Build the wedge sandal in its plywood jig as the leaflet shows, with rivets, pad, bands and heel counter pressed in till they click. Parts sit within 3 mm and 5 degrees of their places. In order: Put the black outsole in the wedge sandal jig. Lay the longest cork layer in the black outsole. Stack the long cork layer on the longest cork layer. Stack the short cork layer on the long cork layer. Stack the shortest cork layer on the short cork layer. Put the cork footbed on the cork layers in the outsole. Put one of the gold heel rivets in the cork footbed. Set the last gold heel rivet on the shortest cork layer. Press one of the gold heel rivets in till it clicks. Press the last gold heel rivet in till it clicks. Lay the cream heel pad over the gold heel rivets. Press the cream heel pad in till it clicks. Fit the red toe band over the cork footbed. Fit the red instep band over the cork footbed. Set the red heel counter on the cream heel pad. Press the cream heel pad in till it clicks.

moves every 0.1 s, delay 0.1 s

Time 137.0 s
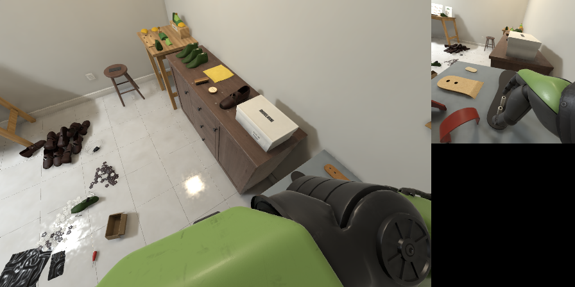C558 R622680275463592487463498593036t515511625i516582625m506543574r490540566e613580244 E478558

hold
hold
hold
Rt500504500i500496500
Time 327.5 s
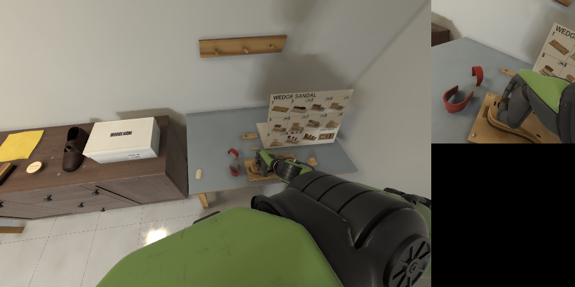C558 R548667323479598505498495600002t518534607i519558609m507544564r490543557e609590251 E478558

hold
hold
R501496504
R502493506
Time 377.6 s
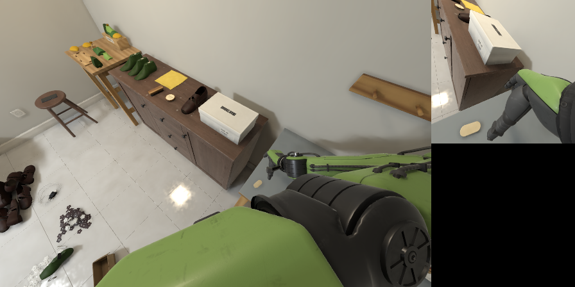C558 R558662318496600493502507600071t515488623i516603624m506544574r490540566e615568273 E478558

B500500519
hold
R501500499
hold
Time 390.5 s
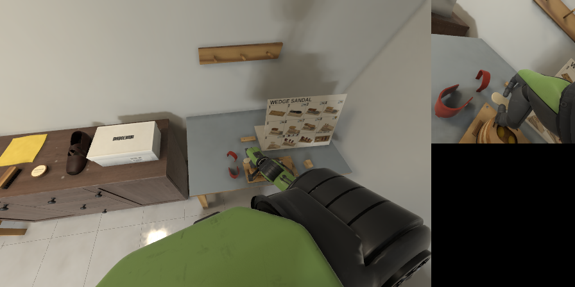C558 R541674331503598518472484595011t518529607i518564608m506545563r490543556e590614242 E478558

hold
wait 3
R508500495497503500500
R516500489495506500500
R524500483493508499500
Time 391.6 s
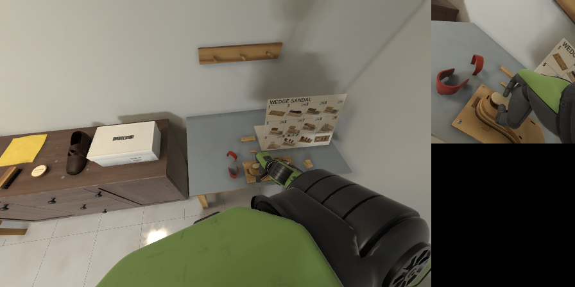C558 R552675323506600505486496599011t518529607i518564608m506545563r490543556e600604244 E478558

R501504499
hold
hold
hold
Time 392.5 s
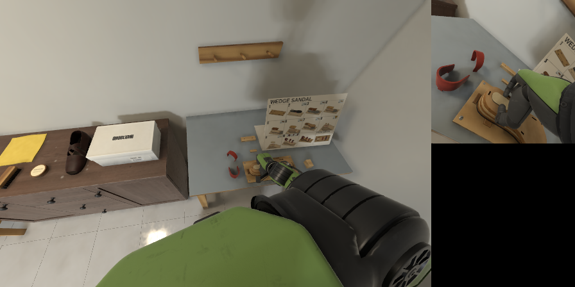C558 R553676322507600504487497599011t518529607i518564608m506545563r490543556e600604243 E478558

hold
Rt500503498i500496499
Rt500501500i500498500
Rt500499500i500501500
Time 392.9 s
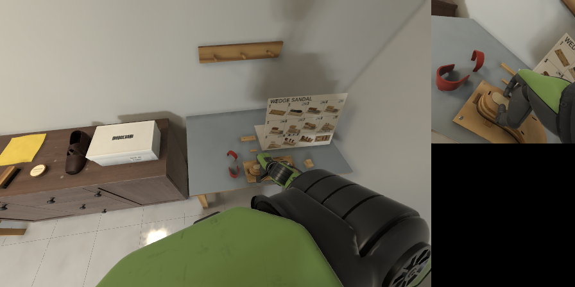C558 R553676322507600504487497599011t518529607i518564608m506545563r490543556e600604243 E478558

R500501500t500497500i500502500
Rt500496500i500504500
hold
hold
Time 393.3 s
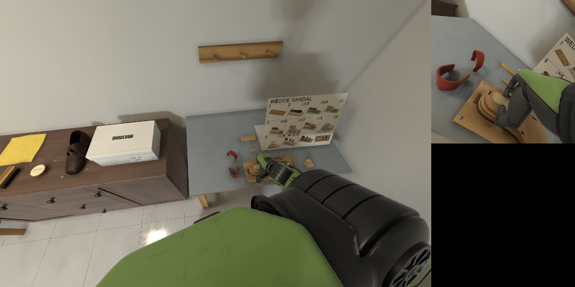C558 R553676322507600504487497599014t518527606i518565608m506545563r490543556e600604243 E478558

hold
Ri500502500
Rt499499500
hold
Rt499499501i499501501
Rt500499501i499500501
R500498500t500501500i499498500m500499511r500497510
R501489501t500505499i500495498m500499509r500497508
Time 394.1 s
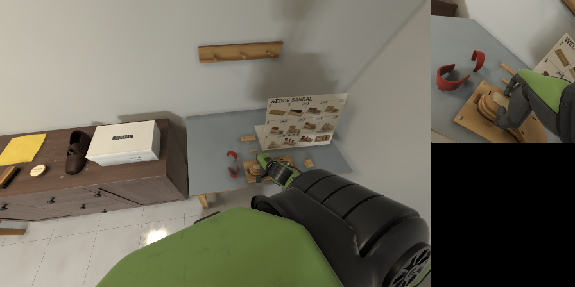C558 R553676322507600504487497599017t517525607i517568608m506545564r490543556e600604243 E478558

R502479501t500501500i500500499r500499506
R501474500i500502500m500500503r500500503
R498476499500500500500m500500502
R498485499m500500502
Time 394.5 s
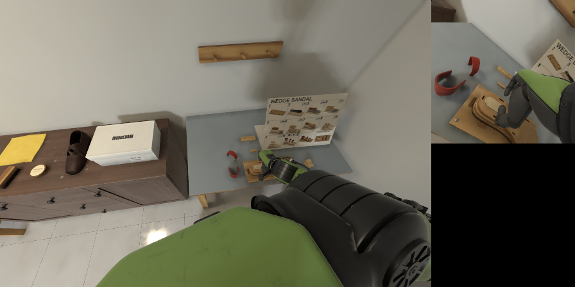C558 R553667322507600504487497599014t517526606i517568607m506543573r490541565e606596249 E478558

hold
hold
hold
Rt504502501i499503502m500500501
Rt525514503i499521509m499499515r500499507
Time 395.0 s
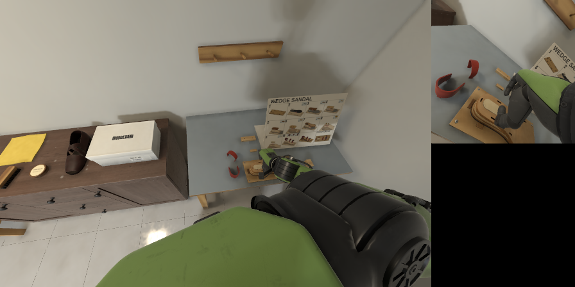C558 R553665322507600504487497599015t517526607i517568607m506543574r490540566e608592252 E478558

Rt543533495i501548506m498529545r499508534
Rt543549482i504559494m498582543r495549553
Rt521556470i510549481m499601511r494594529
Rt495548469m500572484r494592493
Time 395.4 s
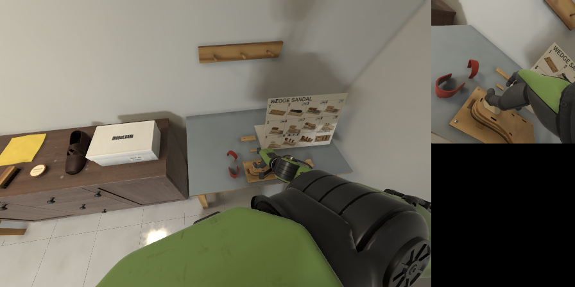C558 R553665322507600504487497599025t561557603i518617615m504576623r489552605e608592252 E478558

Rt486528481i506510490r496553476
Rt492509493i501500501m500505496
Rt498494506i494478519m500480512r500495504
Rt495479513i490445530m500432515r502455522
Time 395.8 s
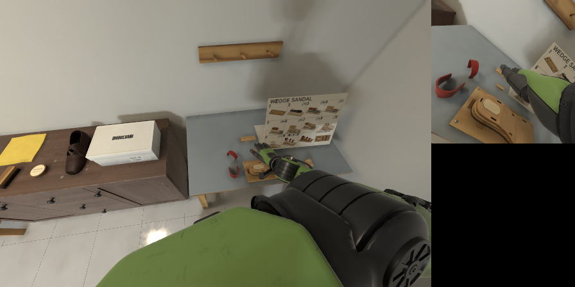C558 R553665322507600504487497599027t559603573i526642598m504648608r482643599e608592252 E478558

Rt485466513i492420522m501405481r506412505
Rt472458503i497436507m502427454r507413464
Rt471462496r505449450
Rt481478495
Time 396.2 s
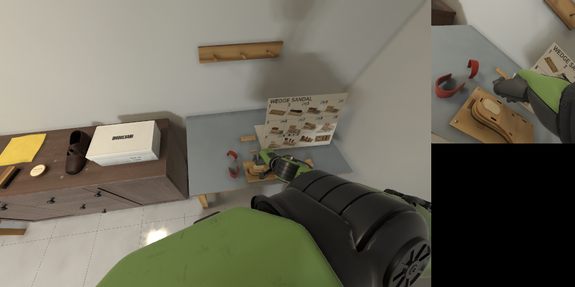C558 R553665322507600504487497599000t542569588i516564628m505549596r488553602e608592252 E478558

Rt492490497m500499497
Rt496496498i500496499m500500496r500500494
R499504499t497497498i500496499
R497510498t498498498i500498499m500500498
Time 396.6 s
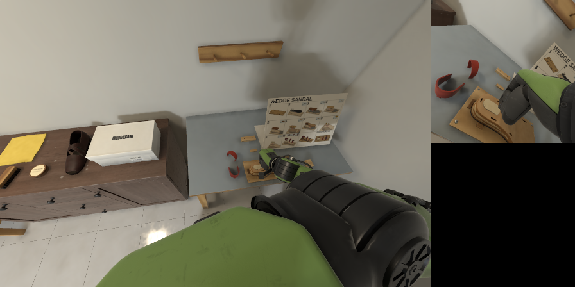C558 R553665322507600504487497599000t523546582i516553626m506544578r490540569e608592252 E478558

R497513498i500497499m500500499
R498511499
R499507500
Ri500499500
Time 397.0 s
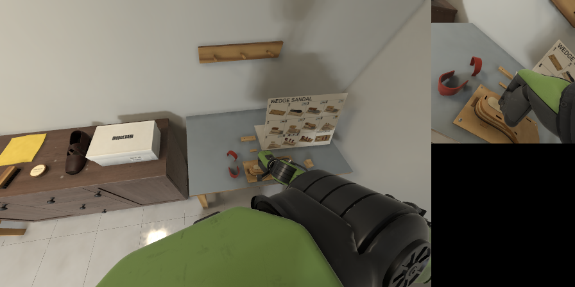C558 R552669321507600504487497599000t521544580i517549625m506544575r490540566e604599247 E478558

hold
R500500500
hold
R500502500
R500505500
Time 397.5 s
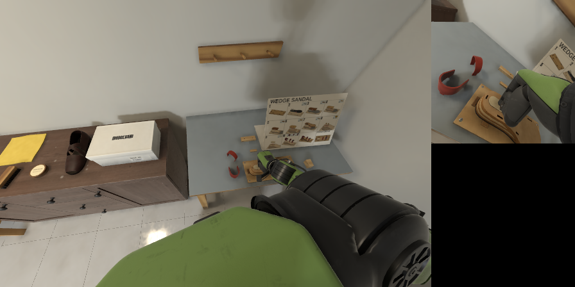C558 R552670321507600504487497599000t521544580i517548625m506544575r490540566e603600246 E478558

R500507500
R500507500500499500500
R501507499
R501507499
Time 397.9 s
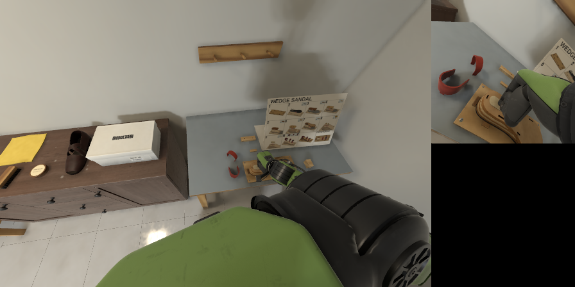C558 R552671322506600505486496599000t521544580i517547624m506544575r490540566e602601245 E478558

Ri500502500
hold
hold
hold
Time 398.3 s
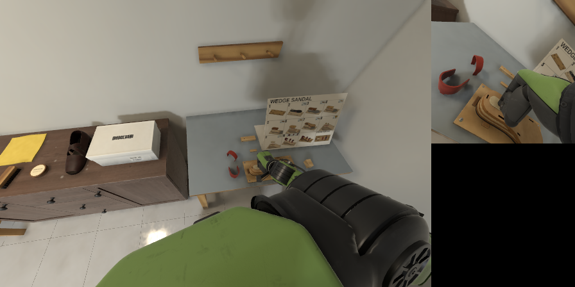C558 R552672322506600505486496599000t521544580i518546624m506544575r490540566e602601245 E478558

hold
hold
hold
hold
Ri499504501
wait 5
Ri499505501
hold
hold
hold
hold
Ri499505502
hold
Ri499506501
Ri499506501
Ri499506501
Ri499506501
hold
Ri499507502
hold
Ri499508502
Ri499510502
Ri498511502
hold
Ri498512503
Ri498512503
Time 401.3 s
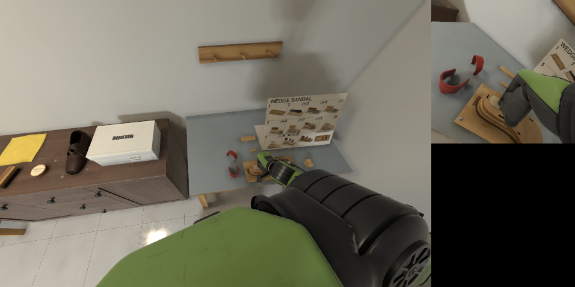C558 R552671322506600505486496599000t521544580i517547624m506544575r490540566e602601246 E478558

Ri498513503
hold
R501504500
R501497501i498513503e496496496
R500488501i498513503e495487496
R500480500i500503500e498480498
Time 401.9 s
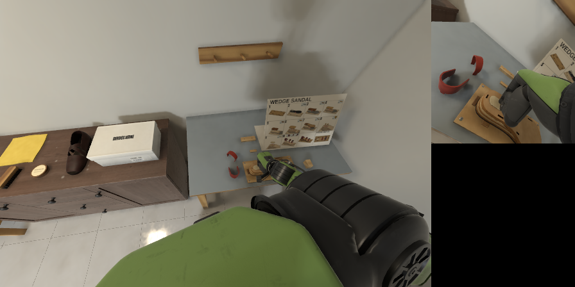C558 R552672321507600504486497599000t521544580i516555626m506544575r490540566e602602245 E478558

R500478499i501494498e499479500
R500482499i501492498e498483499
R500491500e498492498
hold
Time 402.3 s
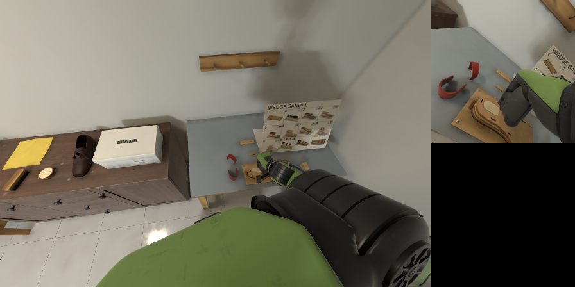C558 R552673321507600504486497599000t521544580i517548624m506544575r490540566e602603244 E478558

hold
hold
hold
Rt500500501i500501500
Rt499500513i498513503
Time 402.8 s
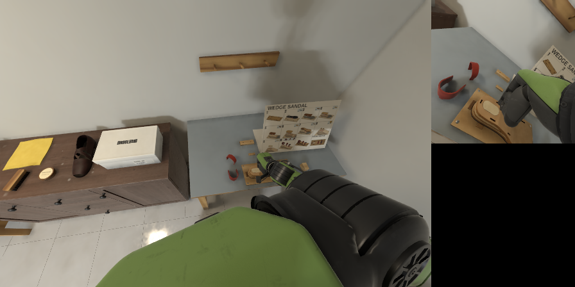C558 R552673321507600504486497599000t521544580i517548625m506544575r490540566e601602244 E478558

Rt497486535i497534504
Rt495459541i497546501
Rt496448526i500544496
Rt498462508i501529495
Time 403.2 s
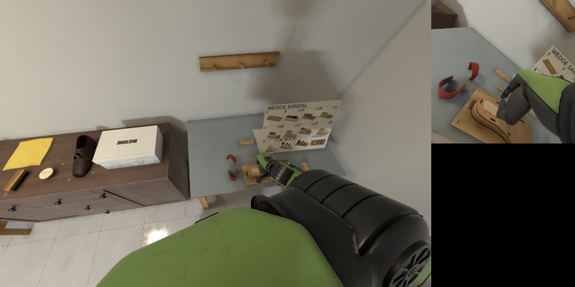C558 R552673321507600504486497599016t518529616i514577629m506544575r490540566e601602244 E478558

Rt499481499
Rt499492499
hold
hold
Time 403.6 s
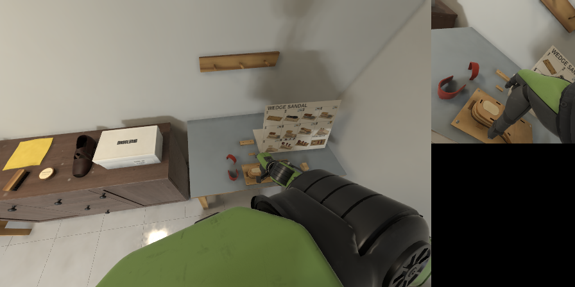C558 R552673321507600504486497599071t515489623i515605624m506544575r490540566e601602244 E478558

R496493510503499500500t500507501i499496501
R492484522506497500500t500508502
R488475532509495500500t500507501i500495501
R486470537511494501500i500494501
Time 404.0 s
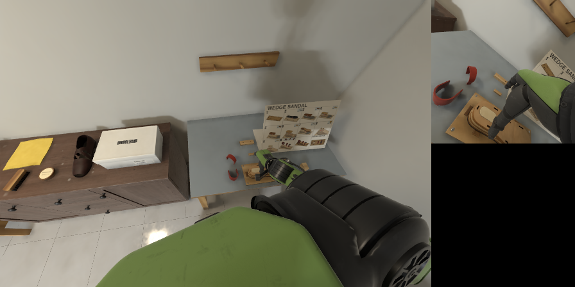C558 R551670326506599508484493599065t515493624i515602625m506544575r490540566e601603247 E478558

R486466538512494501500
R486464537512494500500i500498500
R486461536512494500500t500500499
R486460535512495500500t500497499i500499500
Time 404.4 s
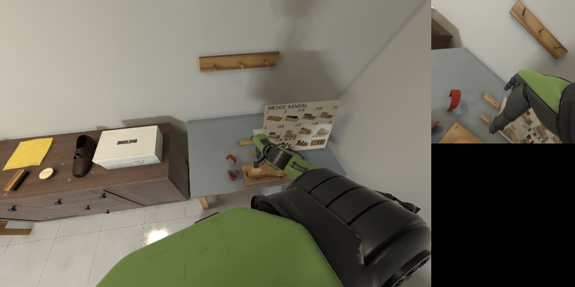C558 R545656342504597525476477594058t515497625i515596626m506544575r490540566e602602256 E478558

R486459533512495499500t500501500i501500500
R486458531512495499500t500501500i500501500
R487456529512495499500i500501500
R488455526512495499500
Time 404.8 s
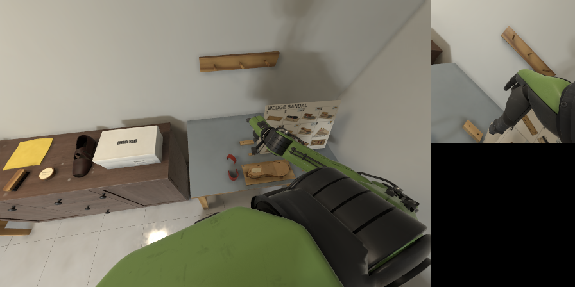C558 R539638356502591542468461587058t515497624i515596626m506544575r490540566e602600266 E478558

R490462521511496499500
R492472515508497500500
R495484508505498500500
R498494503
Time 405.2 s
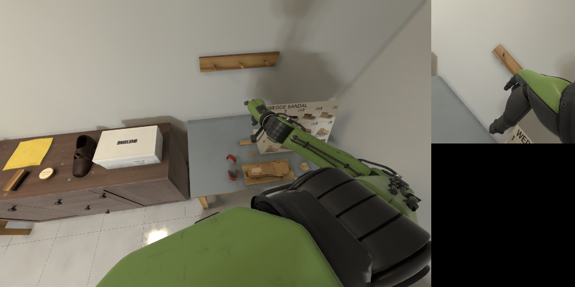C558 R535622366500584555463449578058t515497624i515597626m506544575r490540566e602597274 E478558

hold
hold
hold
B500500504
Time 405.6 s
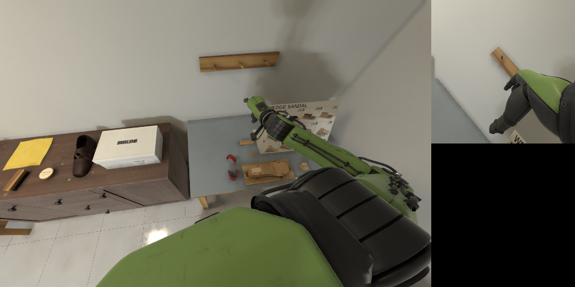C558 R534620367500583556462448577058t515497624i515597626m506544575r490540566e602597275 E478558

B500500510
B500500519
B500500527
B500500534
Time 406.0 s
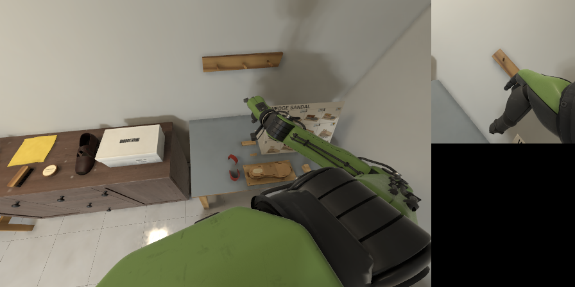C558 R534620367500583556462448577058t515497624i515597626m506544575r490540566e602597275 E478558

R499500500 B500500541
B500500548
R499500500 B500500553
B500500559
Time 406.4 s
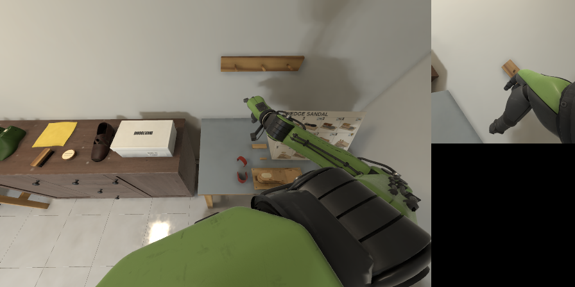C558 R534620367500583556462448577058t515497624i515597626m506544575r490540566e602597275 E478558

R499500500 B500500564
B500500570
B500500574
B500500578
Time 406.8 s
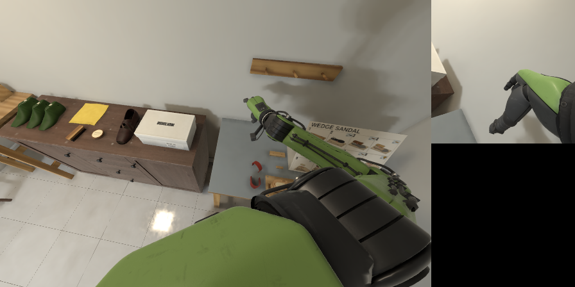C558 R534621367500583556462448577058t515497624i515597626m506544575r490540566e601598274 E478558

R499500500 B500500579
B500500582
B500500583
B500500584
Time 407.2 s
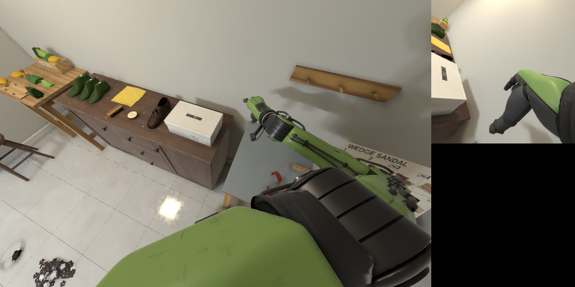C558 R534621367500583556462448577058t515497624i515597626m506544575r490540566e601598274 E478558

B500500585
B500500584
B500500583
B500500580
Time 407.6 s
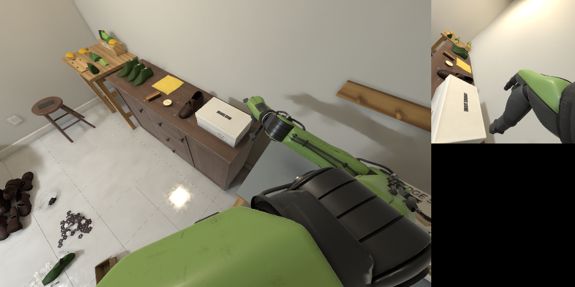C558 R534621367500583556462448577058t515497624i515597626m506544575r490540566e601598274 E478558

B500500578
B500500574
B500500571
B500500566
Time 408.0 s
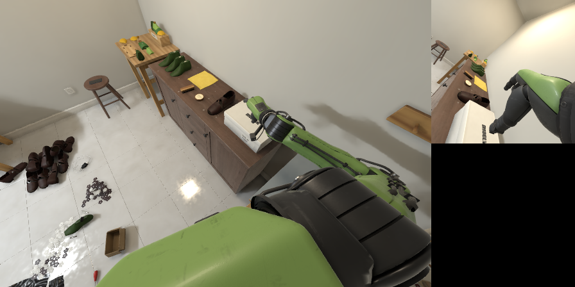C558 R534621367500583556462448577058t515497624i515597626m506544575r490540566e601598274 E478558

B500500560
B500500555
B500500549
B500500542
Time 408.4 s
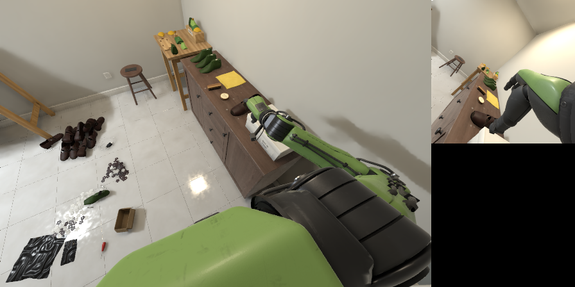C558 R534621367500583556462448577058t515497624i515597626m506544575r490540566e601598274 E478558

B500500535
B500500527
R501499499 B500500520
B500500513
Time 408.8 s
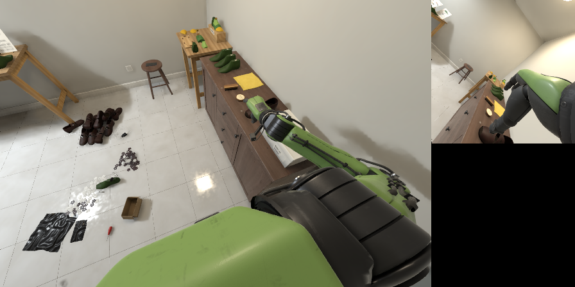C558 R534621367500583556462448577058t515497624i515597626m506544575r490540566e601598274 E478558

R501500500
B495500503
B485500505
B474500510
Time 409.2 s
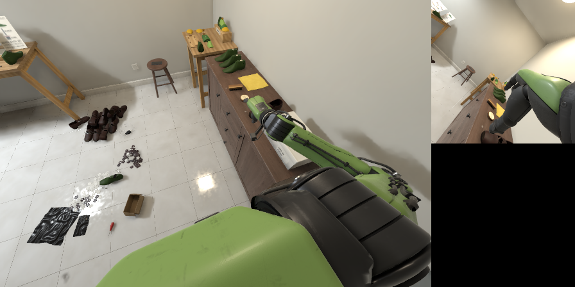C558 R535621367500583556462448577058t515497624i515597626m506544575r490540566e602597274 E478558

B464500514
B456499519
B448499523
B441499524
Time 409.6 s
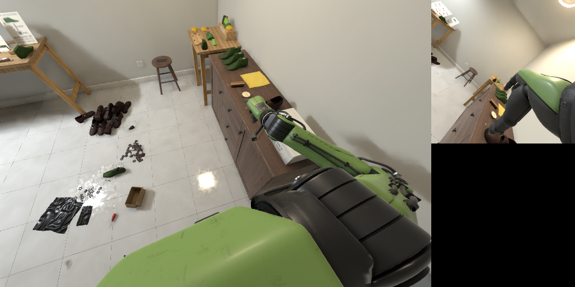C558 R535621367500583556462448577058t515497624i515597626m506544575r490540566e602597275 E478558

B436499525
B434498528
R500499498 B432498529
B433498528
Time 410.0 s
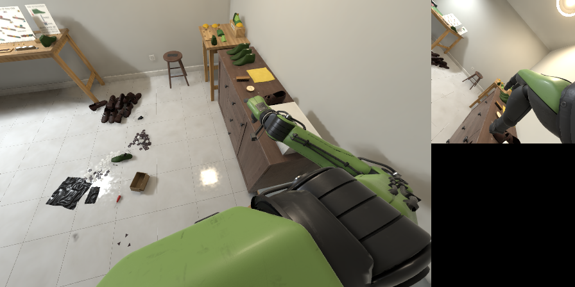C558 R535620367500583556462448577058t515497624i515597626m506544575r490540566e602597275 E478558

B435498526
B438498525
B444499522
B450499519
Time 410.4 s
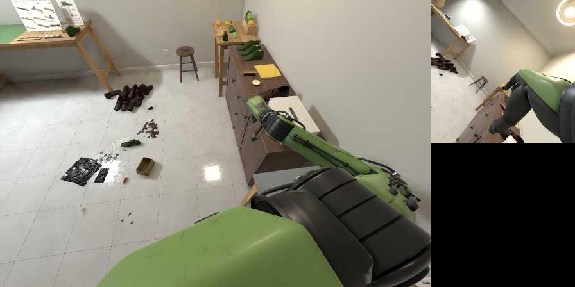C558 R534620367500583556462448577058t515497624i515597626m506544575r490540566e602597275 E478558

B459499517
R500501502 B468499514
B478500508
B489500503
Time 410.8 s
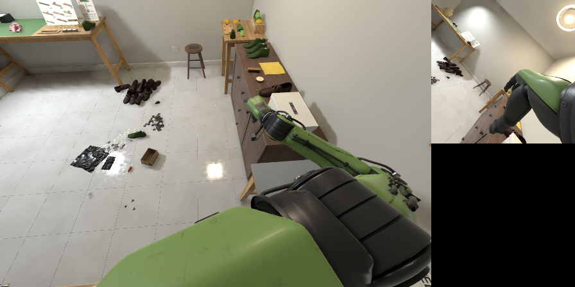C558 R534620367500583556462448577058t515497624i515597626m506544575r490540566e602597275 E478558

hold
B500500501
B499500501
B497500502
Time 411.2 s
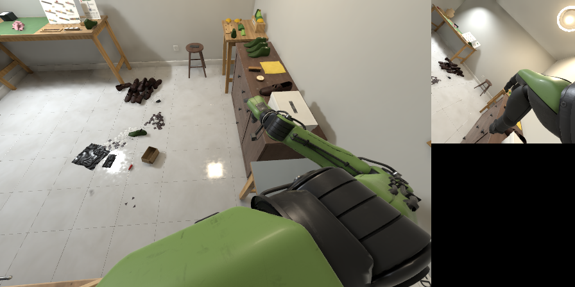C558 R535620367500583556462448577058t515497624i515597626m506544575r490540566e602597275 E478558

B496500502
B495500502
B494500503
B494500503
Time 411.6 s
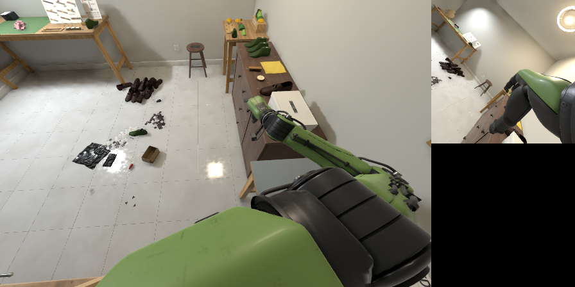C558 R535620367500583556462448577058t515497624i515597626m506544575r490540566e602597275 E478558

B493500503
B492500503
B491500504
B491500504
